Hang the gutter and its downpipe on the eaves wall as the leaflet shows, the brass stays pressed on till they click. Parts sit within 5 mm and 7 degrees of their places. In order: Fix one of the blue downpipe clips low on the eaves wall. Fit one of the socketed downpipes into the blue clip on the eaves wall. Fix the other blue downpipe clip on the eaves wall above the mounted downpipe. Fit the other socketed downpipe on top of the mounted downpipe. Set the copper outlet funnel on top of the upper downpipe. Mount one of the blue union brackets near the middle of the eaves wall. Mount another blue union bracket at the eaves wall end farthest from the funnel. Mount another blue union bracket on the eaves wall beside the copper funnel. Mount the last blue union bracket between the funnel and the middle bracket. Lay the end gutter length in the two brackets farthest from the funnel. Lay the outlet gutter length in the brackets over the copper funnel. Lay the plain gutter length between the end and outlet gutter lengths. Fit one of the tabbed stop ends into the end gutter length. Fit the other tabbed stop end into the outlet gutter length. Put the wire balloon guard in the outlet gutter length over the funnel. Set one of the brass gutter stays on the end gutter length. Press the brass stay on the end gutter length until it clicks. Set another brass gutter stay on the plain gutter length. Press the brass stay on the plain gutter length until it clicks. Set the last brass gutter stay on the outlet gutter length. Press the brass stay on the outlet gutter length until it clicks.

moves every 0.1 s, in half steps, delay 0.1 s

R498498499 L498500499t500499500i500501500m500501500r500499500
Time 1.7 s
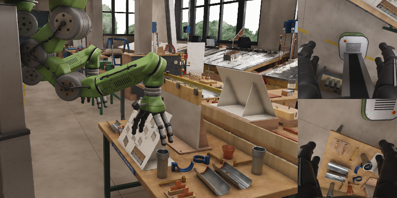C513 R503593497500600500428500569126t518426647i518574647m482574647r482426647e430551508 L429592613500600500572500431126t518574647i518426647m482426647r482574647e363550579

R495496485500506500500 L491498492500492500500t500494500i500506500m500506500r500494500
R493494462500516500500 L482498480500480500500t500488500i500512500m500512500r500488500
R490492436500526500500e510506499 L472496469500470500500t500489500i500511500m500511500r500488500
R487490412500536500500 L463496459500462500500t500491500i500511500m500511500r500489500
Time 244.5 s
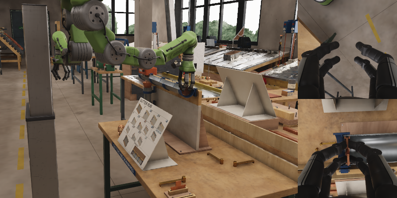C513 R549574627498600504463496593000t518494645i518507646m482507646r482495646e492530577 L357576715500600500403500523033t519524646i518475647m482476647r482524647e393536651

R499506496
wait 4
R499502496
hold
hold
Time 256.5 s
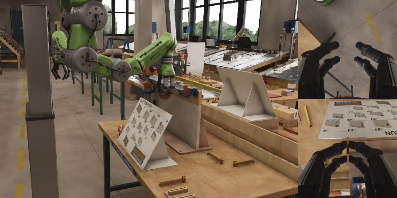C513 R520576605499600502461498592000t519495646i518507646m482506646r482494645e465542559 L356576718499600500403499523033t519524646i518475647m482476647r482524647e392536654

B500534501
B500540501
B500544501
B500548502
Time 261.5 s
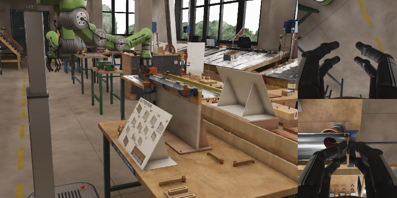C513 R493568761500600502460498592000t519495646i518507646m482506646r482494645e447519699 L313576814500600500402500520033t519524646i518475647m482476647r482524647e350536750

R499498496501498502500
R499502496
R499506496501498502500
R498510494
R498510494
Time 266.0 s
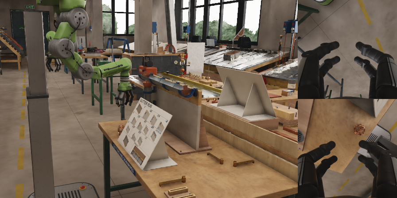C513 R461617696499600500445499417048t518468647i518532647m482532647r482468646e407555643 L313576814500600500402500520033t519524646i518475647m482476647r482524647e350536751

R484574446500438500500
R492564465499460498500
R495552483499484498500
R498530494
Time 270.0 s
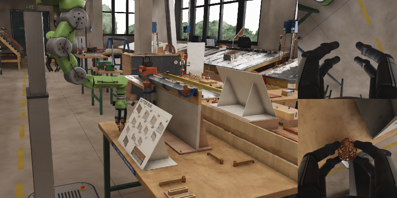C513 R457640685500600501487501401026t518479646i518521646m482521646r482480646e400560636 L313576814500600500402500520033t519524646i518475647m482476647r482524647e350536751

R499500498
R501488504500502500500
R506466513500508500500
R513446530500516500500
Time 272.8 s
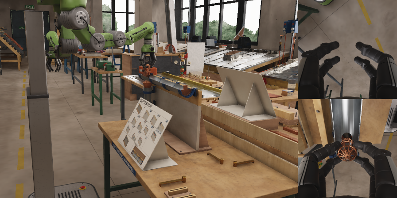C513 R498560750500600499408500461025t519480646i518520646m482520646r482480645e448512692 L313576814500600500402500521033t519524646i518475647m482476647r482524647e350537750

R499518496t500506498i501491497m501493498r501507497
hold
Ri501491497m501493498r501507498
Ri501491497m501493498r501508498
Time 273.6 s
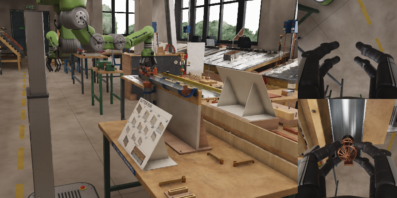C513 R498565750501600500408501461025t519480646i518520646m482521646r482480645e448516691 L313576814500600500402500521033t519524646i518475647m482476647r482524647e350537750

hold
hold
R499500496498500501500
R499504496
R499508496
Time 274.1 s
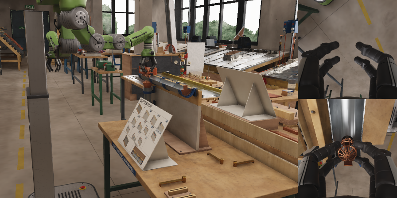C513 R498565749501600499408500461025t519480646i518520646m482521646r482480645e448516691 L313576814500600500402500520033t519524646i518475647m482476647r482524647e350537750

R499510496
R499510496
R499508496
R497508497
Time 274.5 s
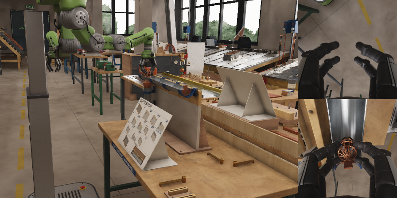C513 R498568749501600499408500461025t519480646i518520646m482521646r482480645e448517691 L313576814500600500402500520033t519524646i518475647m482476647r482524647e350537750

R497510497
R498510499
R499510498t499505499i501491497m501493499r501508498
R499510496i501491497m501493499r501508498
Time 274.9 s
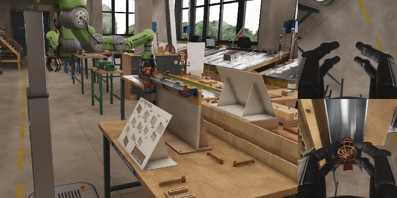C513 R498570749501600499408500461025t519480646i518520646m482521646r482480645e448519691 L313576814500600500402500520033t519524646i518475647m482476647r482524647e350537750

R499510496i501491497m501493498r501508497
R499510496i501491497m501493498r501508497
R499508496t500506498i501491497m501493498r501508497
R499508496i501491497m501493498r501508497
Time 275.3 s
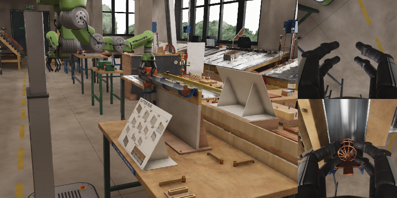C513 R498573749501600499408500461025t518479646i518520646m482521647r482480646e447520691 L313576814500600500402500520033t519524646i518475647m482476647r482524647e350537750

Ri501491497m501493498r501508497
Ri501490496m501492497r501508497
Rt499507498i501488496m501490497r501510497
Rt499508497i501487495m501489496r501511496
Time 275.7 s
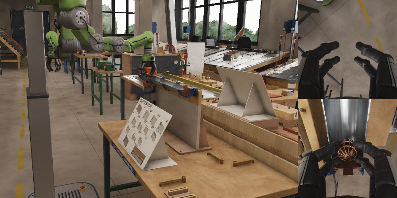C513 R498574749501600499408500461025t519480646i518520646m482521646r482480645e447520691 L313576814500600500402500520033t519524646i518475647m482476647r482524647e350537750

Rt500505499i501492498m501493499r501507498
Rt500501500i500499500m500499500r500501500
R499498496t500499500i500501500m500501500r500499500
R499498496t500498500i500501500m500502500r500498500
R499492496t500498500i500502500m500502500r500498500
R499476496t500497500i500503500m500502500r500497500
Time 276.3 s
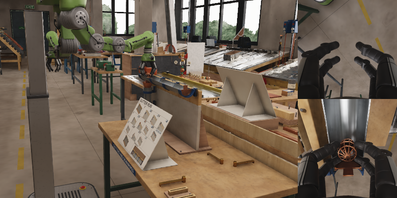C513 R498573749501600499408500461029t518478646i518522646m482523647r482478646e447520691 L313576814500600500402500520033t519524646i518475647m482476647r482524647e350537750

R499462496t500495500i500505500m500505500r500495500
R497456497
R497462497r500497501
R499478498i500502500r500498501
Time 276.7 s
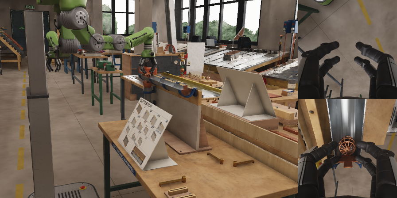C513 R498566749501600500408501461038t518473646i518526646m482527647r482474646e448517691 L313576814500600500402500521033t519524646i518475647m482476647r482524647e350537750

hold
hold
R499500496
R498494492500502500500m500499500r500501500
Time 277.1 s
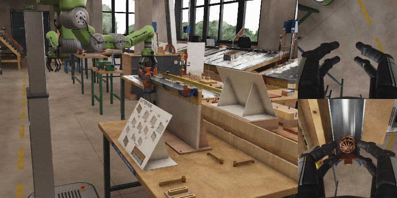C513 R498564749501600499408500461040t518472646i518528646m482528647r482472647e448515692 L313576814500600500402500520033t519524646i518475647m482476647r482524647e350537750

R495482483500506500500t500504499i500495499m500494498r500506498
R494476464500514500500t500501500i500500501m500498500r500501500
R490484436500524500500t500501500i500499500m500498500r500502500
R487492412500534500500t500504499i500494499m500493499r500507499
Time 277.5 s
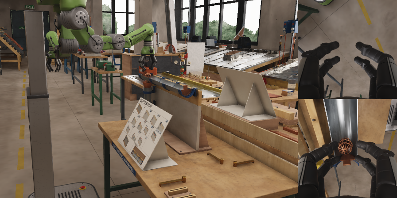C513 R497561744501600499405501469036t518474646i518526646m482525646r482475646e447516689 L313576814500600500402500521033t519524646i518475647m482476647r482524647e350537750

R485494398501540502500t500501500i500498500m500499500r500501500
R485494394501542502500i500500501m500502501r500498501
R485494394499542502500i500502501m500504501r500496501
R484496405499538502500
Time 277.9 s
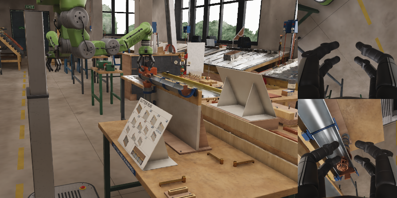C513 R494560723501600501400501498033t518476646i518524647m482524647r482476646e441523675 L313576814500600500402500520033t519524646i518475647m482476647r482524647e350537750

R489496428499530502500
R492498452498520501500
R497500476
hold
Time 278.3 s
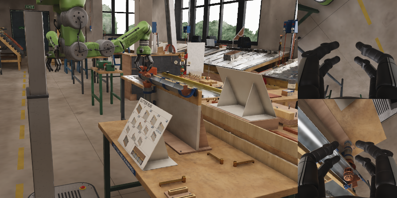C513 R491559709501600501402500517034t518475646i518525647m482525647r482475647e435525664 L313576814500600500402500520033t519524646i518475647m482476647r482524647e350537751

R499500496499500502500
hold
R499498496
hold
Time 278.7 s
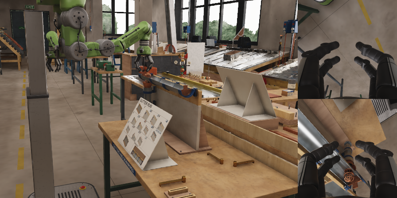C513 R491559709500600500402500518034t518475646i518525647m482525647r482475647e435524664 L313576814500600500402500521033t519524646i518475647m482476647r482524647e350537751

B503495500
B506488500
B510480500
B514474500
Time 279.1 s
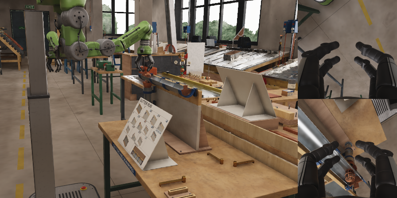C513 R493559708500600500402500517034t518475646i518525647m482525647r482475647e437524662 L315577812500600499402500520033t519524646i518475647m482476647r482524647e352537749

B517467499
B520461499
B523456500
B526451500
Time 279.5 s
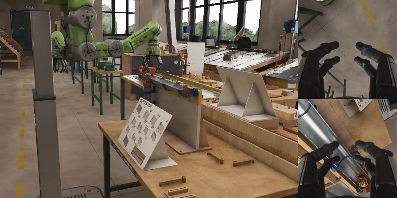C513 R508559695500600500402500518034t518475646i518525647m482525647r482475647e449524652 L329576801500600500402500521033t519524646i518475647m482476647r482524647e364537738

B527447499
B529444499
B530441499
B531439499
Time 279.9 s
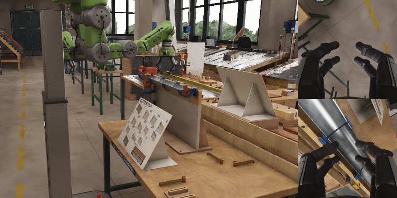C513 R528559678500600500402500518034t518475646i518525647m482525647r482475647e469524636 L350576784500600500402500521033t519524646i518475647m482476647r482524647e384537722

B532438499
B533437500
B532438500
B531440499
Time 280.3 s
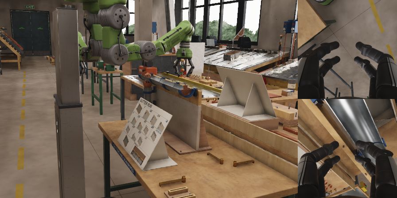C513 R552559658499600500402499518034t518475646i518525647m482525647r482475647e493524616 L375576764500600500402500521033t519524646i518475647m482476647r482524647e408537703

B530442499
B529445499
B526448500
B524453500
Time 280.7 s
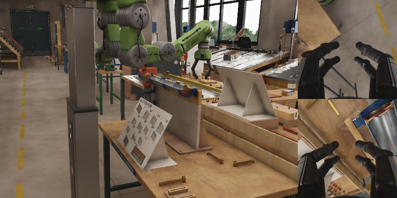C513 R574559639499600500402499518034t518475646i518525647m482525647r482475647e515524597 L397576746500600500402500521033t519524646i518475647m482476647r482524647e430537684

B522458500
B519464499
B515470499
B512476500
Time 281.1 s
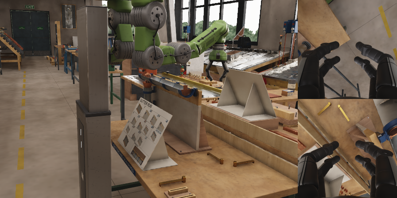C513 R590559626499600500402499518034t518475646i518525647m482525647r482475647e531524583 L413576733499600500402499521033t519524646i518475647m482476647r482524647e447537670

B509483500
B505490500
hold
hold
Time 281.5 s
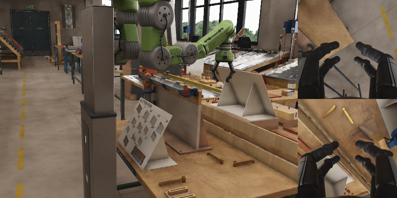C513 R595559621499600500402499518034t518475646i518525647m482525647r482475647e538524577 L418576728499600500402499521033t519524646i518475647m482476647r482524647e454537665

R501522489500486500500
R509552472500470500500
R515576458501458498500
R516590454501448498500e481552472
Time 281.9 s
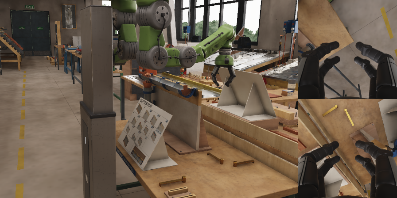C513 R596567619499600500400499503034t518475646i518525647m482525647r482475647e538528576 L417577729500600499402500521033t519524646i518475647m482476647r482524647e453537665

R513598452499444496500
R509598453499444496500
R506596457501442496500
R506596457501442496500
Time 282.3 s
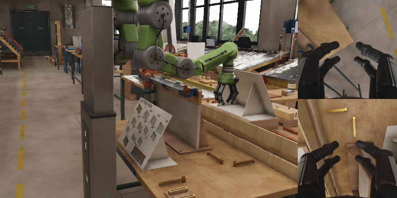C513 R599588608501600500408501462034t518475646i518525647m482525647r482475647e534539570 L418576728500600500402500521033t519524646i518475647m482476647r482524647e454537665

R508598456499444496500
R512598455497444497500
R511600453497442497500
R509600453498442494500
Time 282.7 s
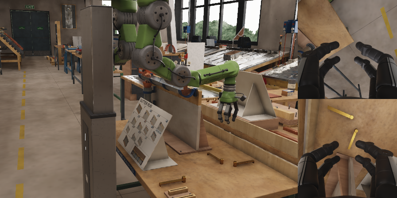C513 R601610599503600500433502426034t518475646i518525647m482525647r482475647e531547565 L417576729500600500402500521033t519524646i518475647m482476647r482524647e453537665

R509598453498444494500
R509596453497444497500
R510594457497446497500
R510592462497452497500
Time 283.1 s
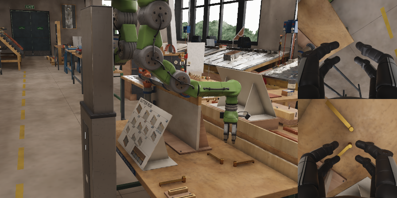C513 R603632589505600499470501404034t518475646i518525647m482525647r482475647e530553562 L417576728500600500402500521033t519524646i518475647m482476647r482524647e453537665

R507574475499468496500
R505552488
R502526493499496498500
R499506498
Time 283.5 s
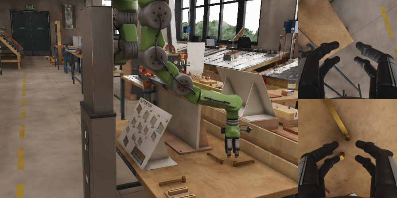C513 R604647585506600500490500401034t518475646i518525647m482525647r482475647e533556561 L418576728500600500402500521033t519524646i518475647m482476647r482524647e453537665

R498500499
hold
hold
hold
R501500498
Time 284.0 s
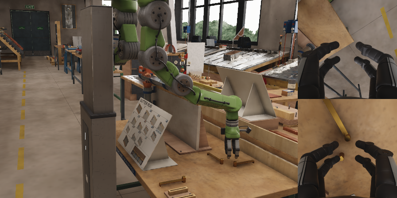C513 R604647585506600499490500400034t518475646i518525647m482525647r482475647e533556561 L417576728500600500402500521033t519524646i518475647m482476647r482524647e454537665

hold
R501500498
hold
hold
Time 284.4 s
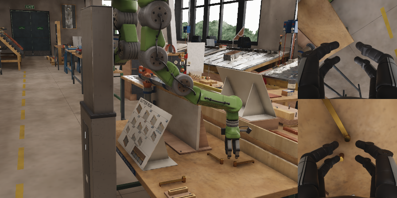C513 R605648585506600499490500400034t518475646i518525647m482525647r482475647e533556561 L417576728500600500402500521033t519524646i518475647m482476647r482524647e454537665

R498522499
R498544499
R499548498501500498500
R502540499
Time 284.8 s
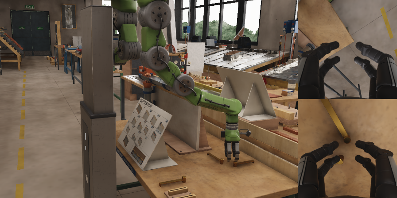C513 R605653585506600499490500400034t518475646i518525647m482525647r482475647e535557562 L417576728500600500402500521033t519524646i518475647m482476647r482524647e454537665

R501524498
hold
hold
hold
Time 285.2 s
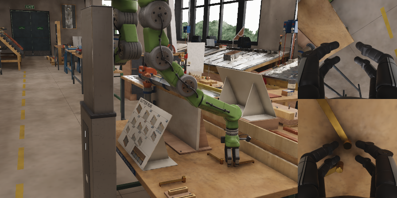C513 R605658585507600500490500400034t518475646i518525647m482525647r482475647e538557563 L418576728500600500402500521033t519524646i518475647m482476647r482524647e454537665

Rt500502501i500497500m500497500r500503500
Rt500504501i500495500m500495500r500505500
Rt500504500i500495500m500495500r500505500
Rt500506500i500495500m500495500r500505500
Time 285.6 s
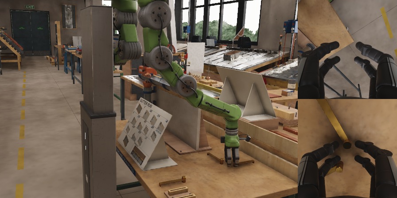C513 R605658585507600500490501400030t518477647i518523647m482523647r482477647e537557563 L417576728500600500402500521033t519524646i518475647m482476647r482524647e453537665

Rt500506500i500495500m500495500r500505500
Rt500505500i500495500m500495500r500505500
Rt500506500i500495500m500495500r500505500
Rt500506500i500495500m500494500r500505500
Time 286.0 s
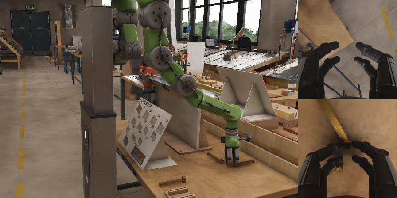C513 R605658585507600500490501400017t518484647i518517647m482517647r482483647e537557563 L417576728500600500402500521033t519524646i518475647m482476647r482524647e454537665

Rt500501500i500499500m500494500r500505500
Rm500494500r500505500
Rm500494500r500505500
Rt500500499m500494500r500505500
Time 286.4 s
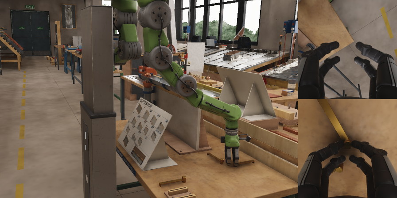C513 R605658585507600500490501400015t518485647i518516647m482511647r482489647e537557563 L417576728500600500402500521033t519524646i518475647m482476647r482524647e454537665

Rr500506499
Rt500509497i500488496m500490495r500510496
Rt500524488i500467482m500470480r500529481
Rt500536478i500453465m500456462r500543463
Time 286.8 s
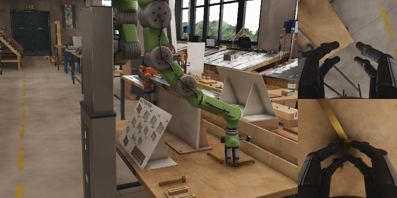C513 R605658585507600500490501400014t518485647i518515647m482506647r482493647e537557563 L417576728500600500402500521033t519524646i518475647m482476647r482524647e454537665

R498496499t500538474i500450459m500454457r500546458
R498482499i500450459r500545459
R498466499t500536475
R498460499
